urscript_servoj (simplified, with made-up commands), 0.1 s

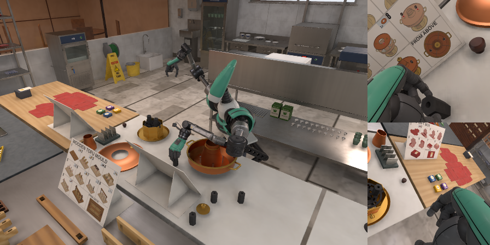R joints 157 52 -81 93 93 -115 52, 449 -260 417, 1 0 -100, 97 -25 1, 28, tips 15 17 124, 15 77 125, 7 43 74, -10 40 66, -21 39 60. L joints 121 68 -99 125 60 -92 91, 520 273 57, 0 0 -100, -81 -58 0, 18, tips 15 -23 124, 15 -68 126, 6 -44 74, -10 -40 66, -21 -39 59. Torso joints 132. Base. Camera 695 1482 981, -17 -86 -48, -98 19 0
right: servoj([2.7335, 0.9153, -1.4121, 1.6203, 1.6181, -2.0141, 0.9036])
right: rq_move(180)
right: set_thumb([0.015, 0.017, 0.124])
right: set_index([0.015, 0.077, 0.125])
right: set_middle([0.007, 0.043, 0.074])
right: set_ring([-0.010, 0.040, 0.066])
right: set_little([-0.021, 0.039, 0.060])
left: servoj([2.1129, 1.1895, -1.7349, 2.1831, 1.0510, -1.6029, 1.5924])
left: rq_move(208)
left: set_thumb([0.015, -0.023, 0.124])
left: set_index([0.015, -0.068, 0.126])
left: set_middle([0.006, -0.044, 0.074])
left: set_ring([-0.010, -0.040, 0.066])
left: set_little([-0.021, -0.039, 0.059])
set_torso([0.132])
set_base([0.000, 0.000, 0.0000])

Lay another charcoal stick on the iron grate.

right: rq_move(178)
right: set_index([0.015, 0.076, 0.125])
right: set_ring([-0.010, 0.040, 0.065])
right: set_little([-0.021, 0.039, 0.059])
left: rq_move(225)
left: set_thumb([0.015, -0.026, 0.124])
left: set_index([0.015, -0.062, 0.126])
left: set_middle([0.006, -0.043, 0.073])
